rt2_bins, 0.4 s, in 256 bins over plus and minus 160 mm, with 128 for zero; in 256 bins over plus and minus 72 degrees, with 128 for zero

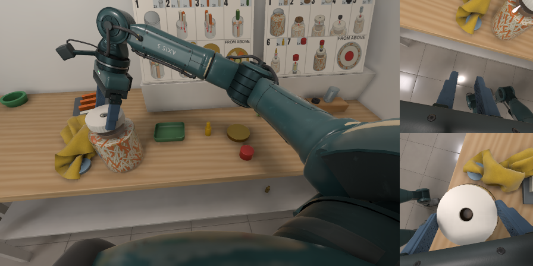R 531 -14 184, -3 45 -89, 100 8 0, 91. L 367 205 225, 40 -16 -90, -40 -92 -1, 28. Camera 98 -41 475, 61 -36 -71, -51 -86 0

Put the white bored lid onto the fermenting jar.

0 128 129 130 128 128 109 66 128 128 128 128 128 128 190
